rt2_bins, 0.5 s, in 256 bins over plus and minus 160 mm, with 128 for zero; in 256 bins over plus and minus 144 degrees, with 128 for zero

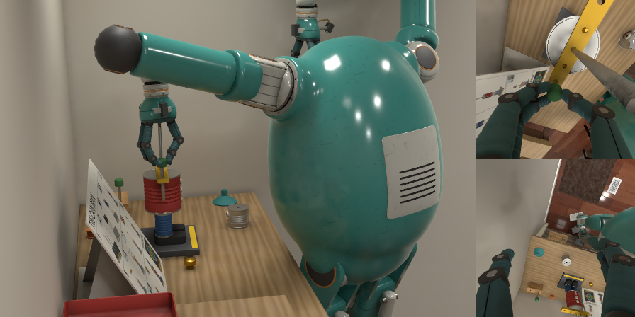R 308 -182 380, 0 -1 -100, -99 17 0, 126, tips 0 -75 146, 12 74 147, -12 74 147. L 250 341 242, -15 4 -99, -14 -99 -2, 12, tips 0 15 145, 12 -15 146, -12 -14 147. Base. Camera -1256 1324 745, 75 -60 -27, -63 -78 -2

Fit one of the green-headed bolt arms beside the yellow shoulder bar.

0 128 128 128 128 128 128 0 128 128 128 128 128 128 128 128 128 128 128 110 128 128 128 255 128 128 128 128 128 128 128 128 128 128 128 128
